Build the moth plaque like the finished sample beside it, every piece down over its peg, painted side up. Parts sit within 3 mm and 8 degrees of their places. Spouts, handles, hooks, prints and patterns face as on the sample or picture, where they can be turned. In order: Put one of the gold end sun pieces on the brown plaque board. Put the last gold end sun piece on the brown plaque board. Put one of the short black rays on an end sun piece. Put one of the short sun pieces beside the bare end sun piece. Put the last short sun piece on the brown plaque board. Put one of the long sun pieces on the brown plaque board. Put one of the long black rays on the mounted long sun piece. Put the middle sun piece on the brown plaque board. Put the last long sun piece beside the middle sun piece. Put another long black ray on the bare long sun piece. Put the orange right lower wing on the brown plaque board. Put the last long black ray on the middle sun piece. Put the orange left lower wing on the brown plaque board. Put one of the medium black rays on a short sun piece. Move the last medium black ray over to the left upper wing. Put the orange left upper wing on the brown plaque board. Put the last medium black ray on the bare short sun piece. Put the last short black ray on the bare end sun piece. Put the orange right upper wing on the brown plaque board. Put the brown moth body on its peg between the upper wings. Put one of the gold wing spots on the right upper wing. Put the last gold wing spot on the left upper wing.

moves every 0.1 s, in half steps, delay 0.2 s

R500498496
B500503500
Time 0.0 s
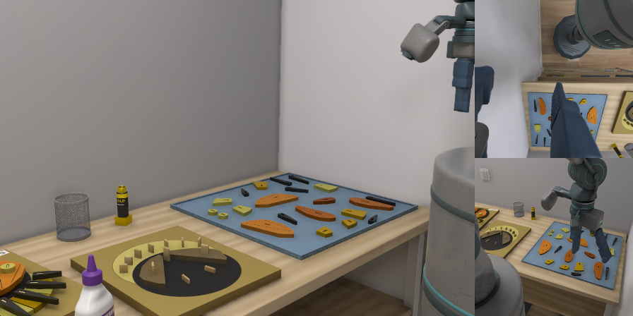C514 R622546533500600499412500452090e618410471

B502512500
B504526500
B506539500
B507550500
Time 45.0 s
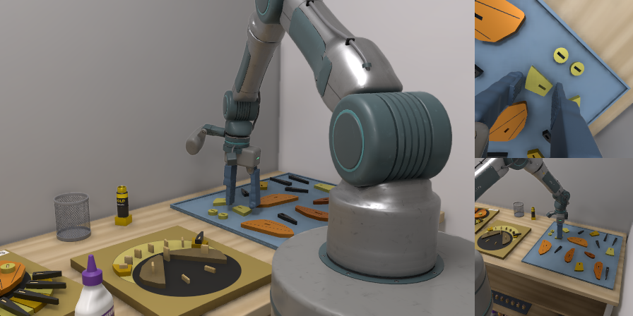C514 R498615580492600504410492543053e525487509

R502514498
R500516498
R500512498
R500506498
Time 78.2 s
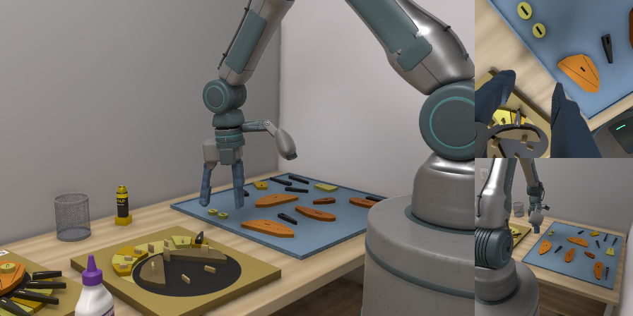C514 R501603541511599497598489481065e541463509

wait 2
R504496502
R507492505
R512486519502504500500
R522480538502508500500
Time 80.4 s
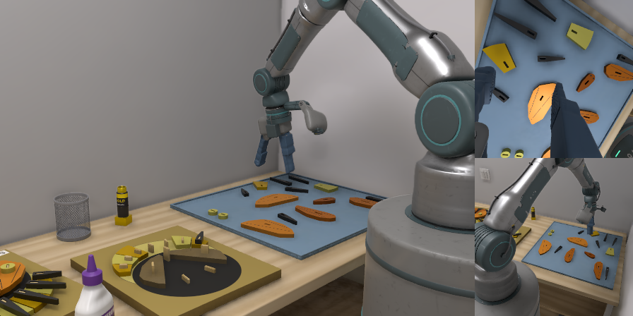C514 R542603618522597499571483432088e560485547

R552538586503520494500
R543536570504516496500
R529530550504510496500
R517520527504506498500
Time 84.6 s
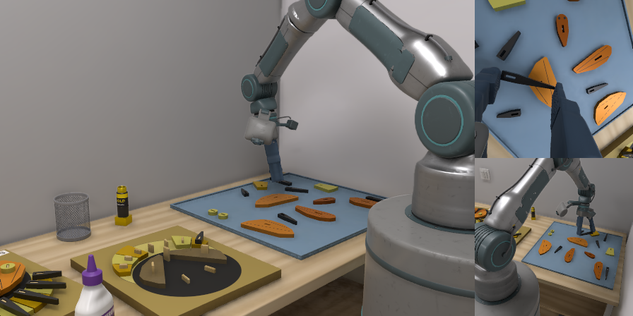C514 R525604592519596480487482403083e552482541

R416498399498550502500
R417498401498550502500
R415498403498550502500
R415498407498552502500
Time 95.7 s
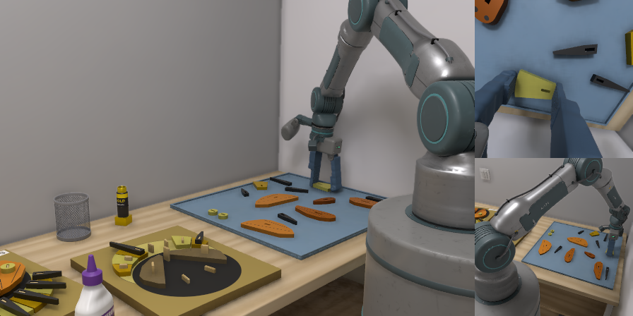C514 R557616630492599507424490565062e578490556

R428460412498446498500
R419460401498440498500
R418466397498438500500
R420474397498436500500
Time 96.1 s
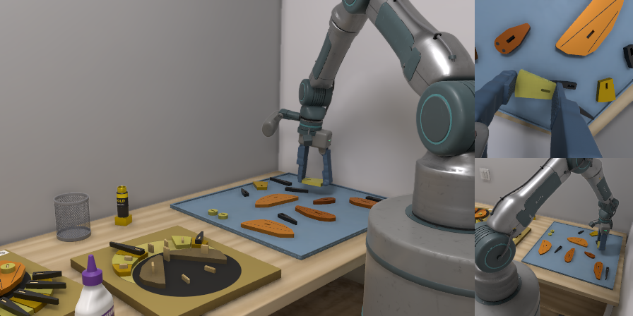C514 R544609616491600504408490537062e571479547

R422484397498436500500
R422492397498436500500
R424496397498438500500
R426498396498438500500
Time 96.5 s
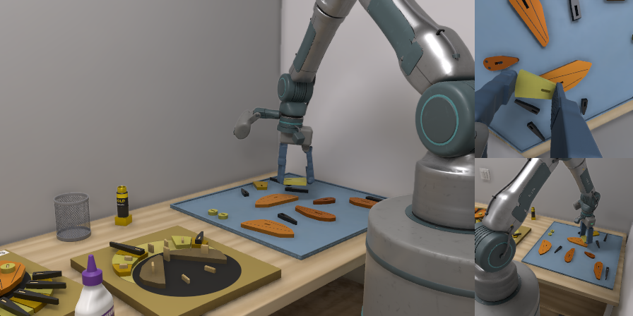C514 R527606593491600500401491489062e563471538

R428498396498438500500
R430498398498436500500
R432498400498436500500
R434498400498436500500
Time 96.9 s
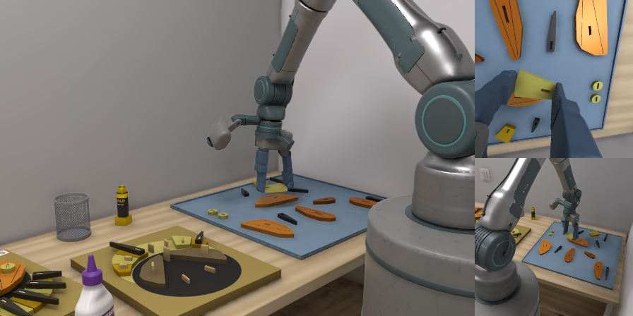C514 R514606576492600496412491453062e554468529

R435498402498438500500
R435498404498438500500
R437498405498438500500
R439498405498436500500
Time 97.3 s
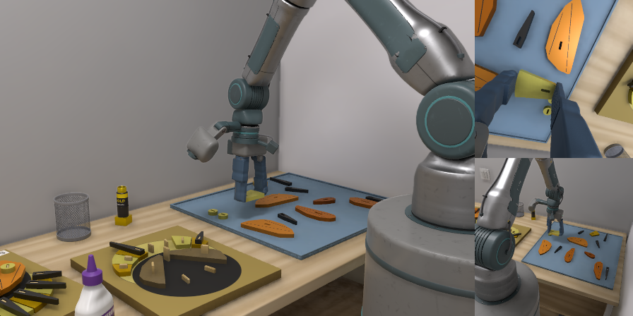C514 R501606556495600492441491420062e546467520

R441496407498438500500
R441496409498438502500
R440498411498438502500
R442498413498436500500
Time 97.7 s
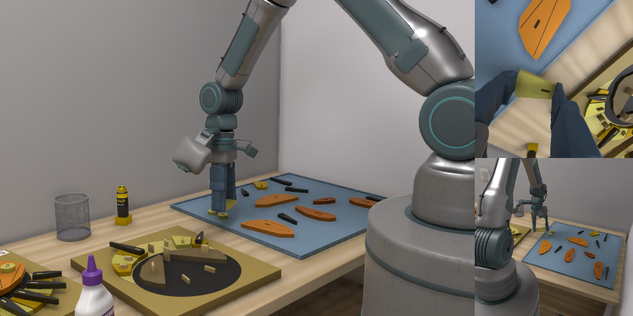C514 R488606538499600491481491402062e537467510

R442498415500436500500
R442498417500438500500
R440496417498438500500
R440498421498440500500
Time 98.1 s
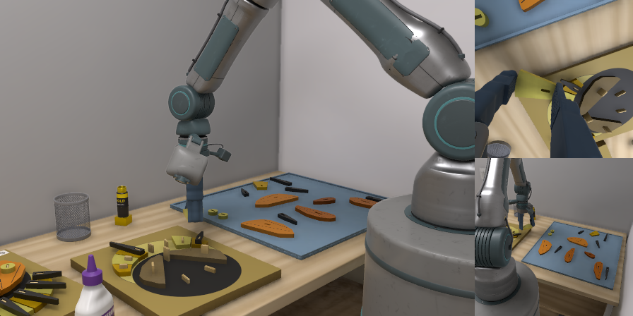C514 R476606521504600491525490404062e530469500

R443502427500442500500
R452508438500450502500
R463512451500460502500
R479512470498476500500
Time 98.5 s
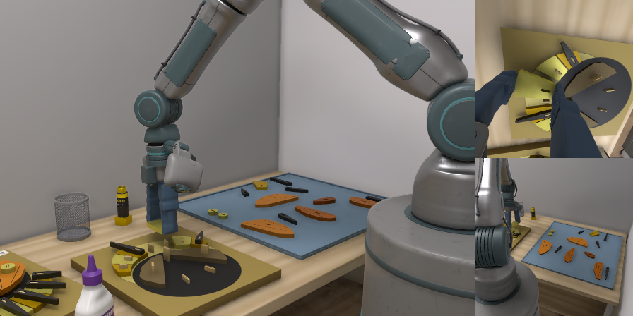C514 R464607507507599493561490421062e522473492

R491508485500488500500
R498504496
R500500498500500502500
hold
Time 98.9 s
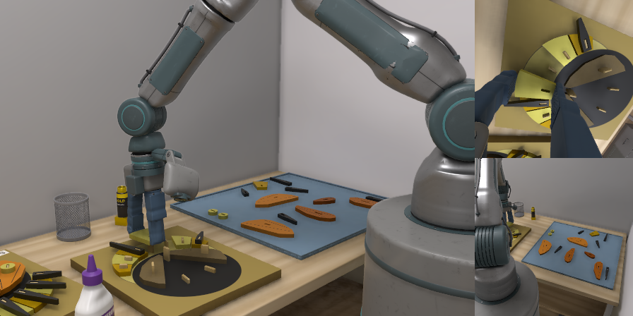C514 R461610503508599494570490429062e519476490

hold
R504496500
hold
R504498500498500500500
R502500500496500500500
R502502500
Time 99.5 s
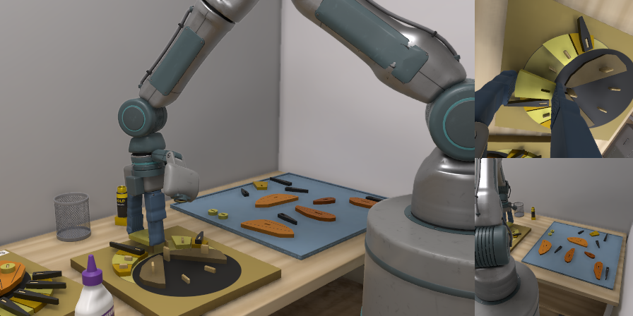C514 R461610503508599493569490429062e519476490

hold
R504500500
R504500500
R502502500
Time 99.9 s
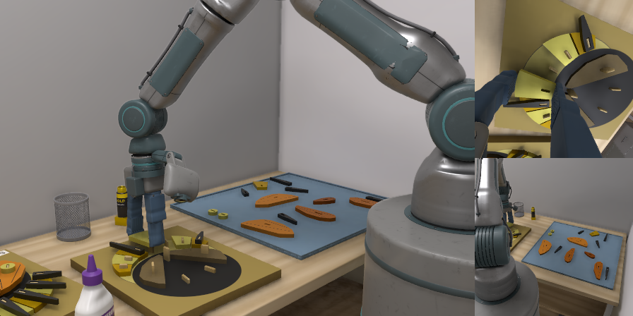C514 R461610503508599492569489429062e519477490

R502504500
R502504500
R504506500
R504506500
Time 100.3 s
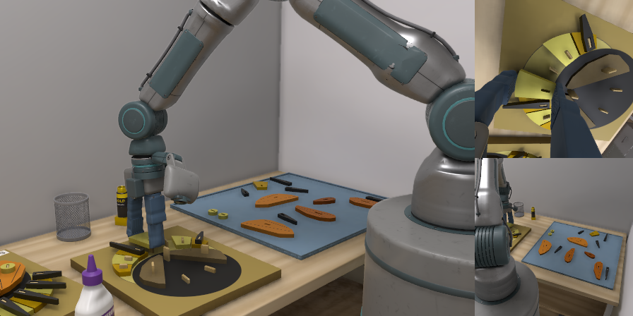C514 R461611503508599492569489429062e518477491

R504508500
R504508500
R502508500
R502508500
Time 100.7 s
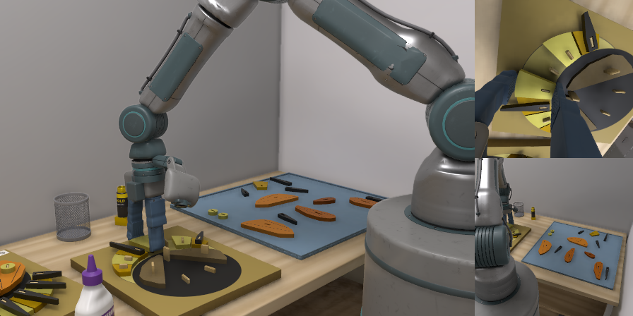C514 R461613503508599492570489429062e518478491

hold
R504500500
hold
hold
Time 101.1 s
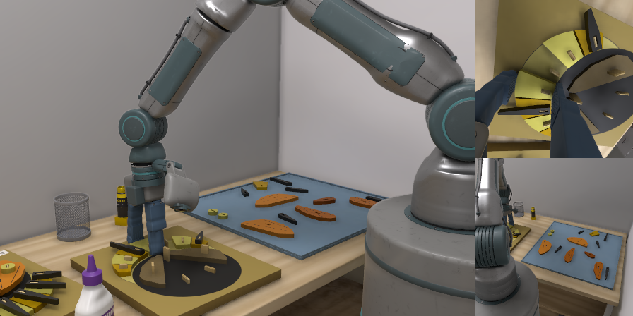C514 R461615503508599492570489429062e517479491

R504498500500500500510
R504498500500500500503
hold
hold
hold
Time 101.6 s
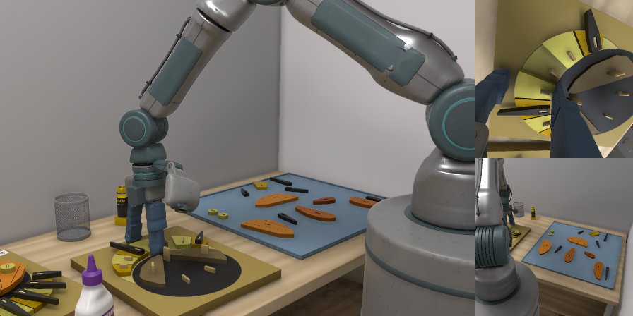C514 R461615503508599492570489429072e517479491

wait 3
R502494498
R504490498
R504482500
R504474502
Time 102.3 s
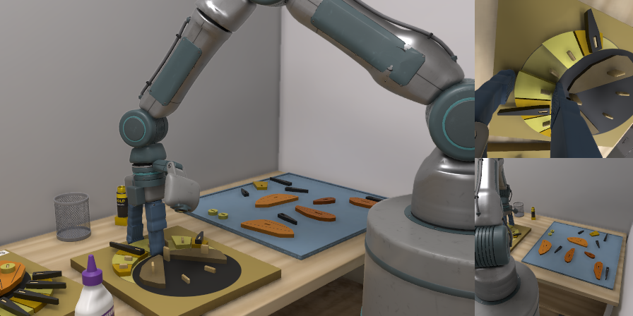C514 R461614503508599492569489429065e517479491

R507468507
R514468519500504500500
R524472542500508500497
R534480565500514500500
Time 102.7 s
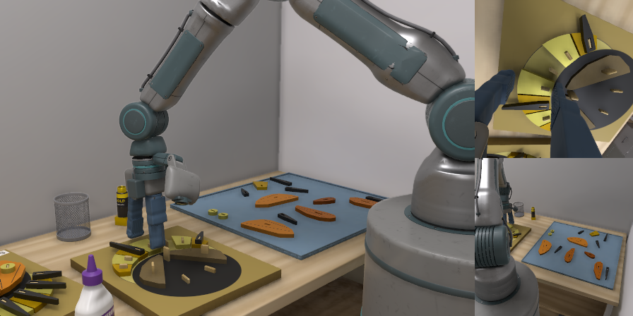C514 R462609504508599492569489428065e520476491

R544488584500518500500
R549494594500520500500
R553496599502520500500
R555498599502520500500
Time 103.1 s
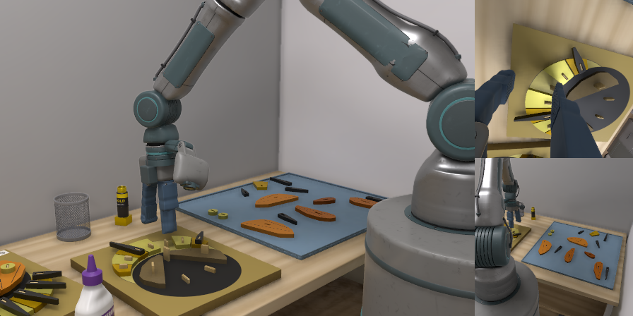C514 R468607517507599491562489422065e525473500

R554498601502520500500
R552496602502520500500
R552498604502520500500
R554498601502522500500
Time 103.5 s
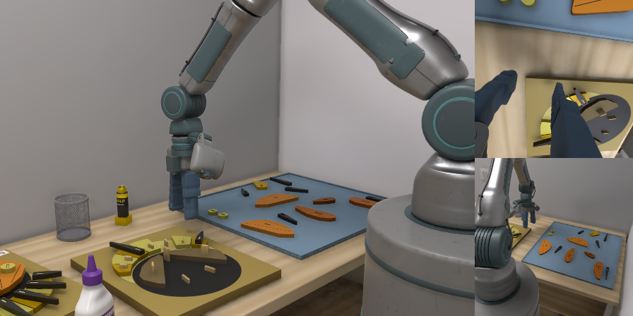C514 R478607537505599490550489414062e531473511

R554498601502522500500
R554496601502520500500
R554496603502520500500
R554498603502520500500
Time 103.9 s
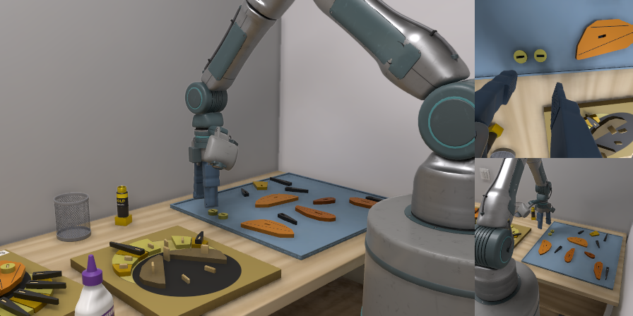C514 R488607558503599490537489408062e538475522

R554498603502520500500
R554498601502520500500
R554496601502522500500
R554496603502522500500
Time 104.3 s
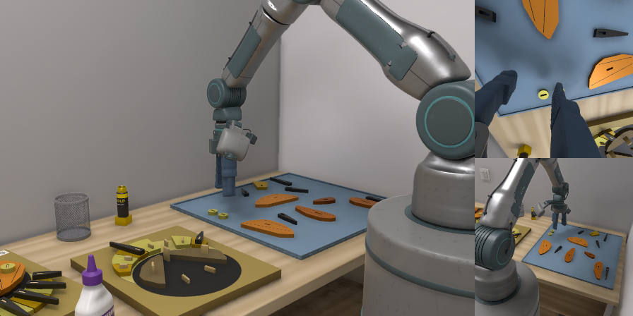C514 R498607579502599489524489404062e544479533

R554500603502520500500
R554502603502520500500
R552508602502520500500
R551516600502520500500
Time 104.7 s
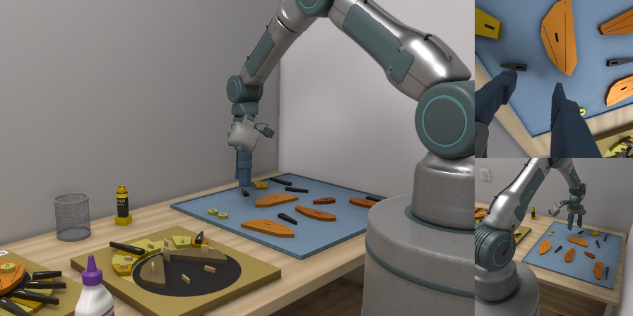C514 R510607602500599489508489401062e551487543

R547524590502518500500
R539528573502516500500
R527524550502510500500
R515516527502506500500
